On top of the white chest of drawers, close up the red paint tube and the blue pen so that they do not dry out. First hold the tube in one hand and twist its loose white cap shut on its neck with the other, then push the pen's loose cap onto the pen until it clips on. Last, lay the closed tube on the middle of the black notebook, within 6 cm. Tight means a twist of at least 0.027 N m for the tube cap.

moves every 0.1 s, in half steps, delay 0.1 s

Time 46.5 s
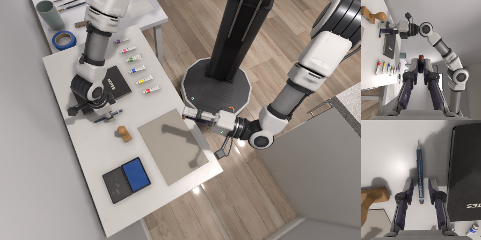C569 R437685321501600500455500589029e471579372 L510636302405500531500400500010e591578331

hold
hold
hold
R502496503
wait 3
R502496503501500502476
hold
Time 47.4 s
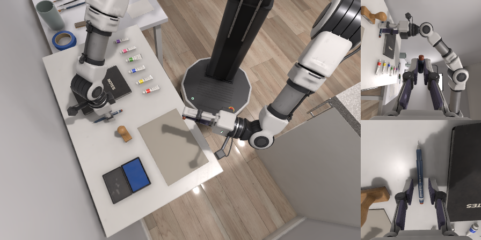C569 R437685321500600500455500589029e471579372 L510636302405500531500400500010e591578331

hold
hold
hold
hold
R505482504
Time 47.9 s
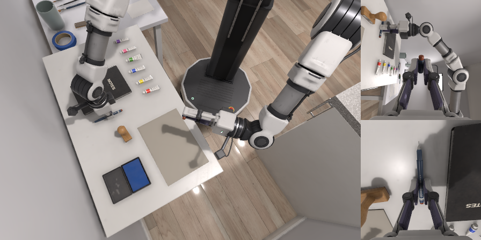C569 R437685321500600500455500589009e471579372 L510636302405500531500400500010e591578331

R505454504
R513422505498494497500
R531400510497482492500
R557400516498474489500
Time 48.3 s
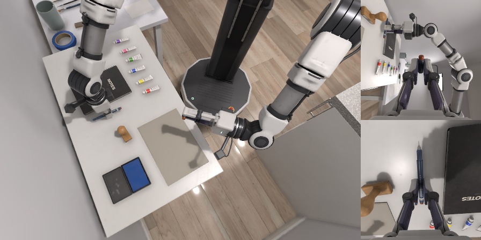C569 R437677322500600499454501589009e471570372 L510636302405500531500400500010e591578331

R588412522497470488500
R610430529495468486500
R616438532495468486500
R616442532494468485500
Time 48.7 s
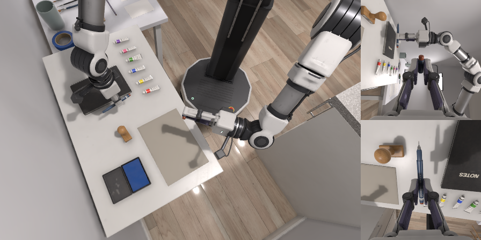C569 R453660325507600496438508578009e473547376 L510636302405500531500400500010e591578331

R619444532493468486500
R619444532493468486500
R621442531493468486500
R620442529491468487500
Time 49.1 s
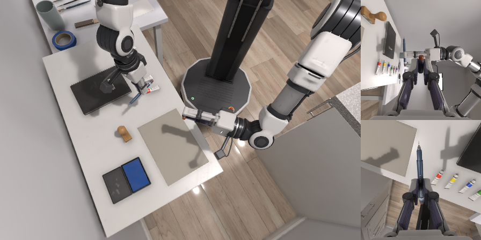C569 R476649331516598493423517562009e482530379 L510636302405500531500400500010e591579331

R618444531488470486500
R617446526488470486500
R615452516488472486500
R604466496492474488500
